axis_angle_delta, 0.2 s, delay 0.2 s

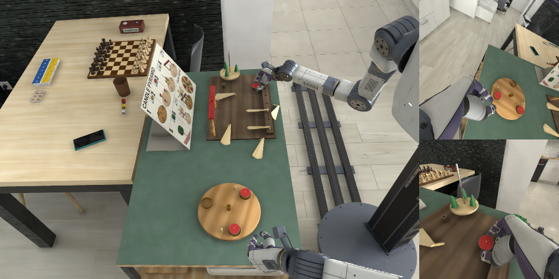R 260 -725 26, 51 -16 -85, -29 -96 0, 19, tips 15 23 124, 15 70 125, 6 44 67, -10 40 60, -21 40 54. L 621 37 194, -28 -77 -57, -91 3 41, 0, tips 15 -37 124, 16 -57 126, 6 -44 74, -10 -40 66, -22 -39 59. Base. Camera 810 367 1084, -16 -62 -77, -94 34 -9

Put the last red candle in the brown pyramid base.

right position: 0.4 0.5 2.2; rotation: -0.01 0.01 1.00 0.7; gripper: 0.4; thumb: 0.1 1.5 -0.4; index: 0.2 -1.4 -0.4; middle: 0.0 0.0 -0.4; ring: 0.0 0.1 -0.2; little: 0.0 0.1 -0.2
left position: 0.0 0.0 0.0; thumb: 0.0 0.0 0.0; index: 0.0 0.0 0.0; middle: 0.0 0.0 0.0; ring: 0.0 0.0 0.0; little: 0.0 0.0 0.0
base: 0.0 0.0 0.0
